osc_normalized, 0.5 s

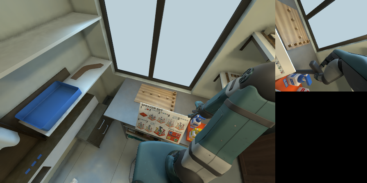R 450 -200 325, 1 -40 -92, 100 2 0, 6, tips 16 32 124, 15 61 125, 7 45 63. Base. Camera 13 187 1028, 60 11 -79, 19 -98 0

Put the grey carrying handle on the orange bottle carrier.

[-0.188, -0.495, -0.054, -0.004, -0.006, -0.296, 1.00, 0.000, 0.000, 0.000, 0.000, 0.000, 0.000, 0.000, 0.000, 0.000, 0.000, 0.000, 0.000]
